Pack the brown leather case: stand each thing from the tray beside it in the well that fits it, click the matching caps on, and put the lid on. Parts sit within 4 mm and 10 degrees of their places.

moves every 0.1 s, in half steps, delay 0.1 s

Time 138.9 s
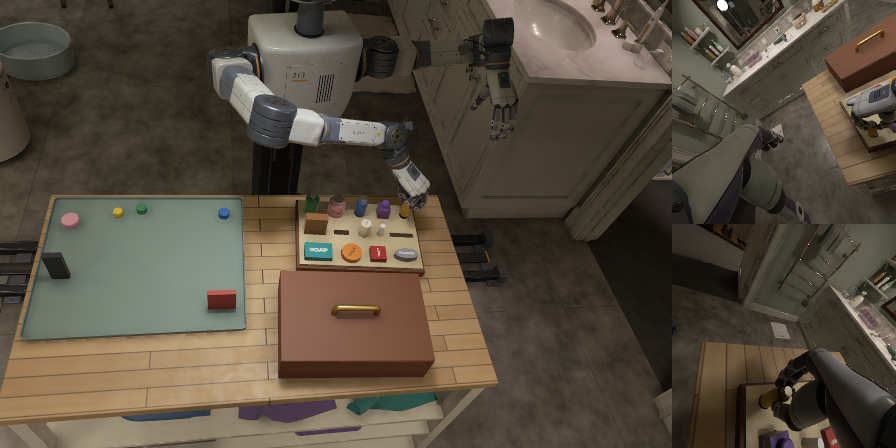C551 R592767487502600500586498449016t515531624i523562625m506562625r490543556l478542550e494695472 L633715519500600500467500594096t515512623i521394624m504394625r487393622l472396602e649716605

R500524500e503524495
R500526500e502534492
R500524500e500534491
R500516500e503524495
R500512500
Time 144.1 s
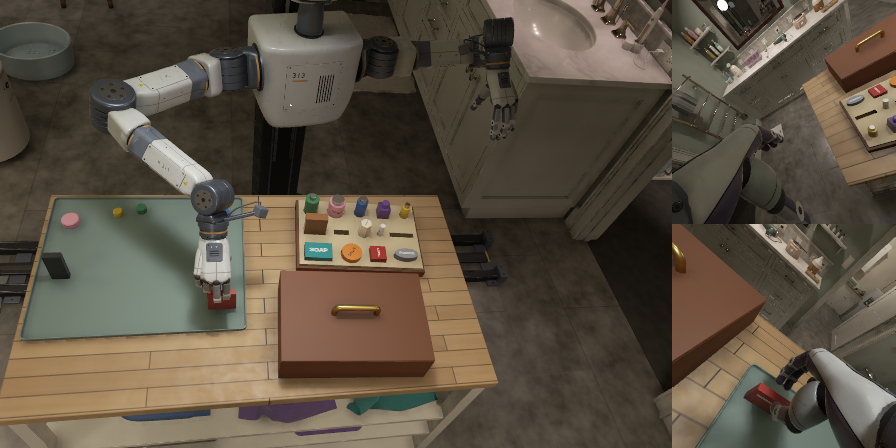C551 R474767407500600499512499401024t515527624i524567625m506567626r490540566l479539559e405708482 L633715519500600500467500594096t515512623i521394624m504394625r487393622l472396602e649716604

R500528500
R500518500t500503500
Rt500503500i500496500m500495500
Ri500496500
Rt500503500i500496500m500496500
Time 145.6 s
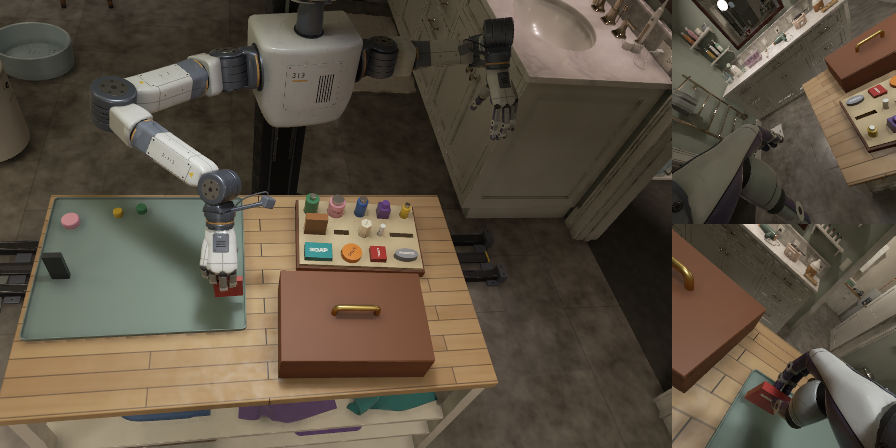C551 R479758409501600499511499401008t516533624i524556625m506556625r490540563l479539557e407704482 L633715519500600500467500594096t515512623i521394624m504394625r487393622l472396602e649716604

R572420539e542456483
R580436542r500500497e547456481
R588454547500502500500r500501497l500500498e556460477
R596476550e564466474
R599492552e572470473
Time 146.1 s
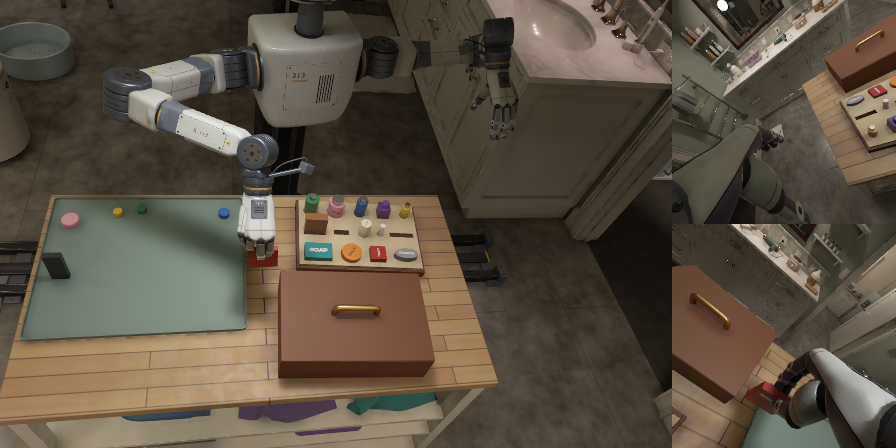C551 R498740420500600500511500401008t516533624i523556625m507556625r490540560l479540554e418693477 L633715519500600500467500594096t515512623i521394624m504394625r487393622l472396602e649716604

R600502555502502501500r500501498l500501498e578474474
R600504555e584478475
R600506555e589478480
R601506553501502498500r499501499l500501499e591480483
R599506552e596482488
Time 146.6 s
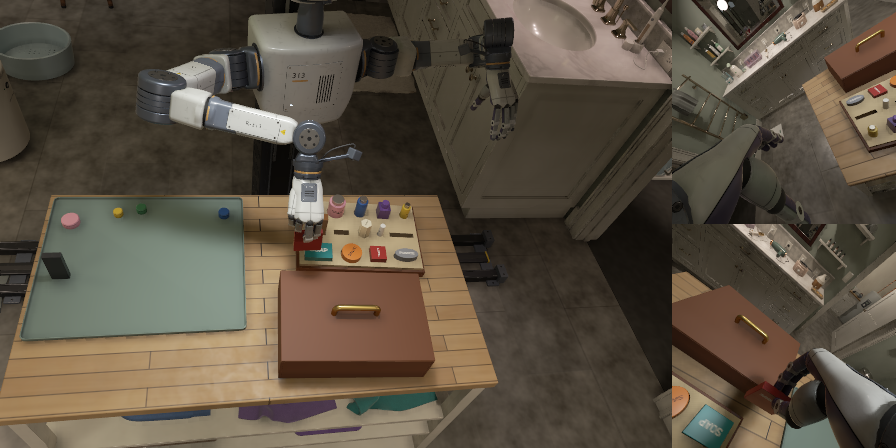C551 R524740433500600500509500400008t516533624i523556625m507556625r490541557l479541551e438687471 L633715519500600500467500594096t515512623i521394624m504394625r487393622l472396602e649716604

R600506555e600486492
R600506555500502500500e602488497
R600506555e604492503
R601506553e606496508
R599506552e605500514
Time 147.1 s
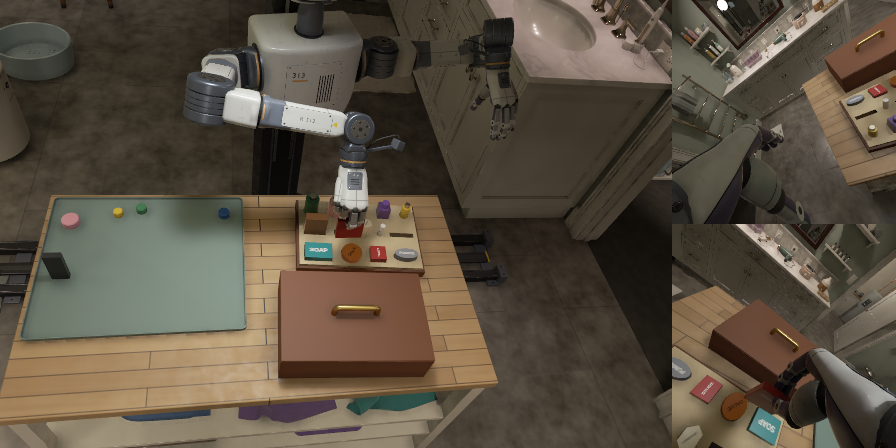C551 R549742447500600500507500400008t516533624i523556625m507556625r490542556l478542551e464683469 L633715519500600500467500594096t515512623i521394624m504394625r487393622l472396602e649716604

R600508555500502500500e605504519
R600512555e606506526
R597524553t500515495i499493498r500501499e603518527
R592538548e594548518
R580554542499502497500e580582505
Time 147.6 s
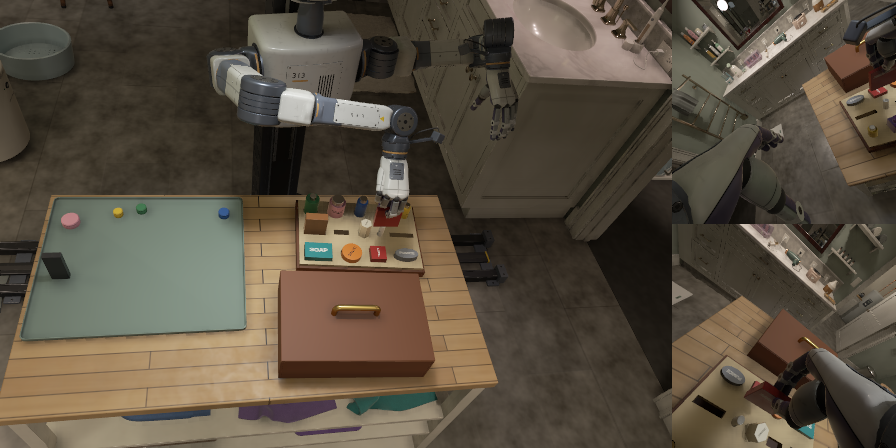C551 R574745460500600500506500400008t516533624i523556625m507556625r490542556l478542551e490684474 L633715519500600500467500594096t515512623i521394624m504394625r487393622l472396602e649716604

R563564534e567598500
R540564522e544590497
R522556513e524572496
R509542504e511546496
R504526502500500500500e507526499
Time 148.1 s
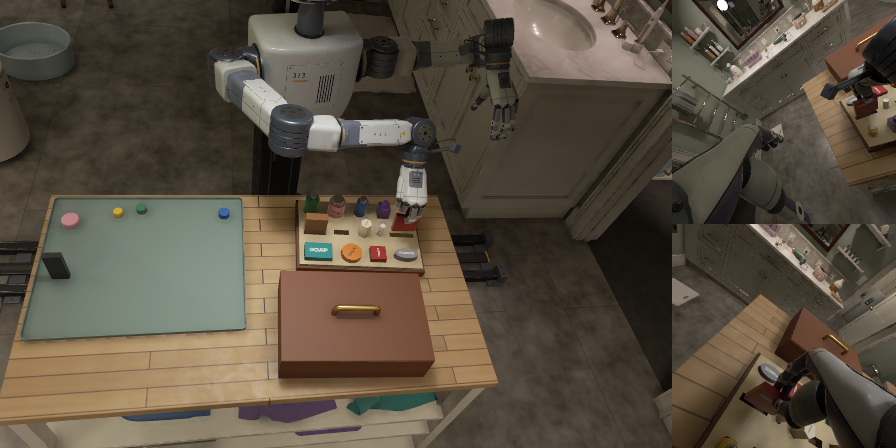C551 R589759468500600500505500400008t515533624i523556625m507556625r490543556l478542551e505705475 L634715519500600500467500594096t515512623i521394624m504394625r487393622l472396602e649716604

R500512500e503512499
Re500500500
hold
hold
R500500500
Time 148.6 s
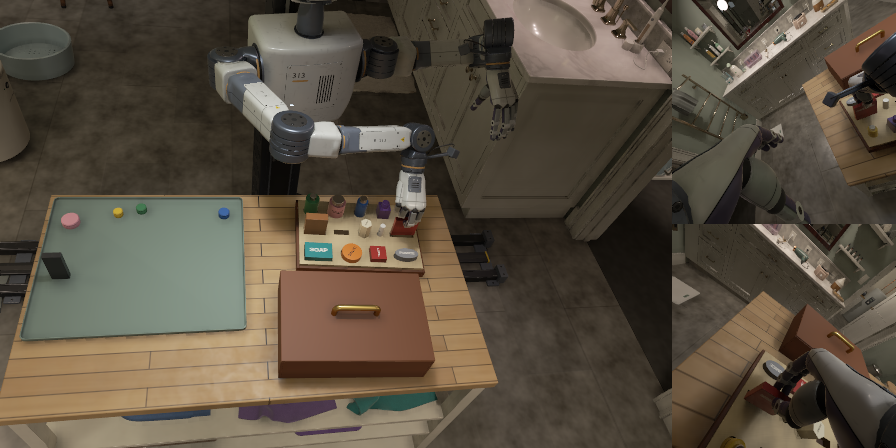C551 R589763468500600500505500400008t515533624i523556625m507556625r490543556l478542551e506708475 L633715519500600500467500594096t515512623i521394624m504394625r487393622l472396602e649716604

R500500500497500501500
R502502501496502504500e509510504
R502502501493502505500e513514506
R502504501493504505500
R503506499494504504500e513516506
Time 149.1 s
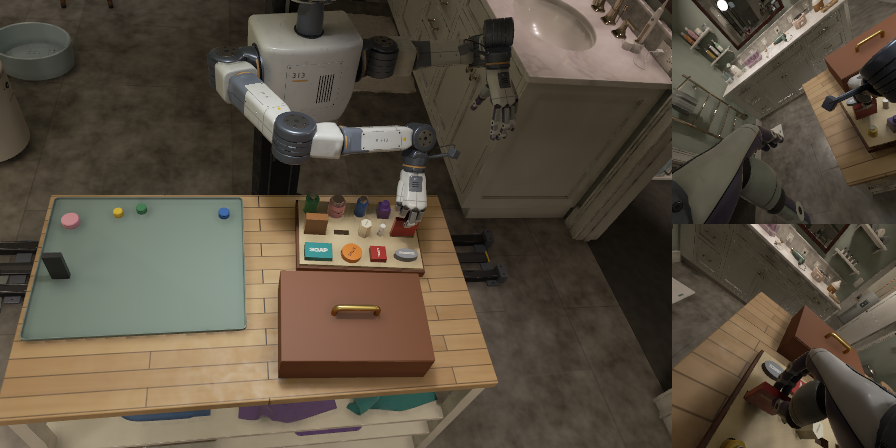C551 R589763468498600497504497400008t515533624i523556625m507556625r490543556l478542551e507709475 L633715519500600500467500594096t515512623i521394624m504394625r487393622l472396602e649716604

R502508501
R500512500
R498516499
R500518500
R500518500
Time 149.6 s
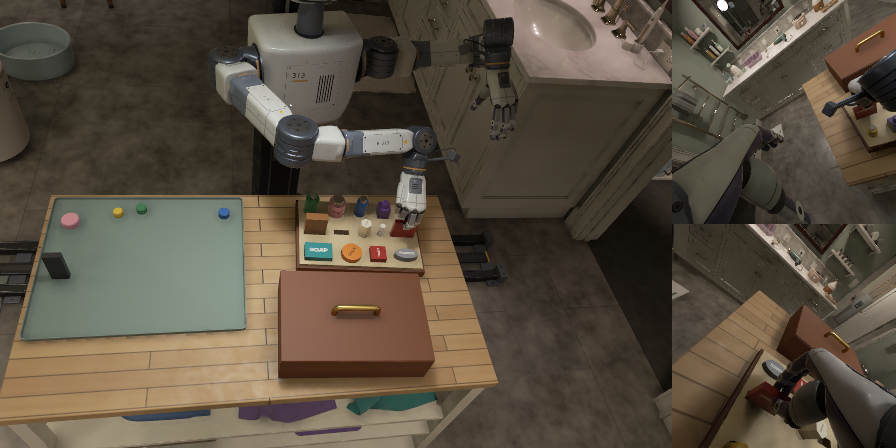C551 R589766468497600495503495400008t515533624i523556625m507556625r490543556l478542551e509712476 L633715519500600500467500594096t515512623i521394624m504394625r487393622l472396602e649716604

R500514500
R500510500
R500506500
Rt499514495i499494498m499492496
hold
